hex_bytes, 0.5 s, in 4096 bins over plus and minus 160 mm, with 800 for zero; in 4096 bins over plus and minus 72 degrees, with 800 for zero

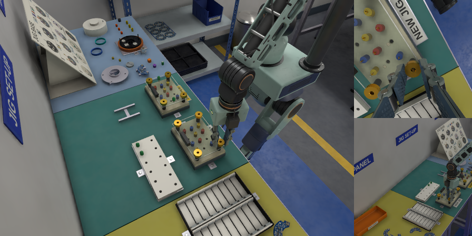R 148 669 464, 0 100 0, 98 0 19, 25. Base. Camera 756, 0 77 64, 100 0 0

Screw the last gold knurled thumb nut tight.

80B7FC803802801DB9FFF800800800
